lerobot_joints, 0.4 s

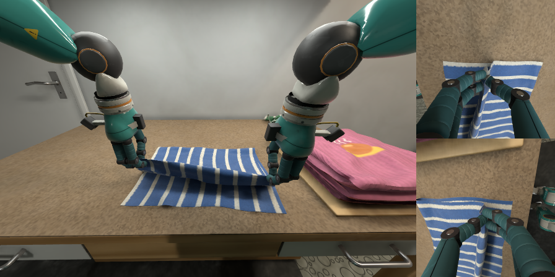R joints 93 54 -99 109 77 -61 -102, 453 -152 865, 19 0 -98, -98 0 -19, 0, tips 0 -6 144, 12 2 147, -12 7 144. L joints 97 54 -106 97 -94 54 65, 505 181 867, 19 -1 -98, 98 -1 19, 0, tips 0 6 145, 12 -7 146, -12 -6 146. Torso joints 488. Base. Head 0 26. Camera 200 0 1078, 90 0 -43, 0 -100 0
{"right_j1.pos": 92.6, "right_j2.pos": 54.2, "right_j3.pos": -99.3, "right_j4.pos": 108.7, "right_j5.pos": 77.0, "right_j6.pos": -61.1, "right_j7.pos": -102.0, "right_grip.pos": 0, "right_thumb_x.pos": 0.0, "right_thumb_y.pos": -5.6, "right_thumb_z.pos": 143.9, "right_index_x.pos": 11.5, "right_index_y.pos": 2.1, "right_index_z.pos": 147.5, "right_middle_x.pos": -11.5, "right_middle_y.pos": 6.9, "right_middle_z.pos": 143.9, "left_j1.pos": 96.8, "left_j2.pos": 53.5, "left_j3.pos": -106.0, "left_j4.pos": 97.2, "left_j5.pos": -93.6, "left_j6.pos": 54.2, "left_j7.pos": 64.6, "left_grip.pos": 0, "left_thumb_x.pos": 0.0, "left_thumb_y.pos": 6.5, "left_thumb_z.pos": 145.2, "left_index_x.pos": 11.5, "left_index_y.pos": -7.0, "left_index_z.pos": 146.2, "left_middle_x.pos": -11.5, "left_middle_y.pos": -5.7, "left_middle_z.pos": 146.5, "t1.pos": 488.4, "forward.pos": 0.0, "left.pos": 0.0, "turn_left.pos": 0.0, "pan.pos": 0.1, "tilt.pos": 25.7}

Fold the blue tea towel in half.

{"right_j1.pos": 89.8, "right_j2.pos": 52.7, "right_j3.pos": -100.3, "right_j4.pos": 108.2, "right_j5.pos": 74.9, "right_j6.pos": -59.9, "right_j7.pos": -100.9, "right_grip.pos": 0, "right_thumb_x.pos": 0.0, "right_thumb_y.pos": 5.0, "right_thumb_z.pos": 137.9, "right_index_x.pos": 11.5, "right_index_y.pos": -11.4, "right_index_z.pos": 140.7, "right_middle_x.pos": -11.5, "right_middle_y.pos": 3.1, "right_middle_z.pos": 142.9, "left_j1.pos": 94.3, "left_j2.pos": 52.0, "left_j3.pos": -106.4, "left_j4.pos": 95.7, "left_j5.pos": -94.0, "left_j6.pos": 53.3, "left_j7.pos": 64.4, "left_grip.pos": 0, "left_thumb_x.pos": 0.0, "left_thumb_y.pos": -8.9, "left_thumb_z.pos": 137.2, "left_index_x.pos": 11.5, "left_index_y.pos": 3.5, "left_index_z.pos": 141.8, "left_middle_x.pos": -11.5, "left_middle_y.pos": 6.2, "left_middle_z.pos": 141.1, "t1.pos": 488.4, "forward.pos": 0.2, "left.pos": -0.1, "turn_left.pos": 0.0, "pan.pos": 0.1, "tilt.pos": 25.7}
